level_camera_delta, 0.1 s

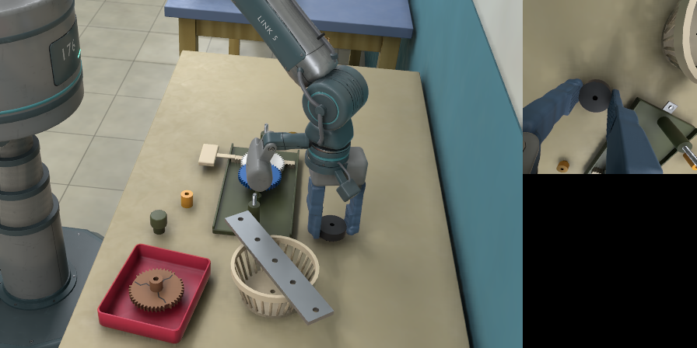R 133 749 854, 1 100 0, -100 1 -10, 44. Camera 771, 3 60 80, 100 -5 0

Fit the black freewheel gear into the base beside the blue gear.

R500497500500500500490
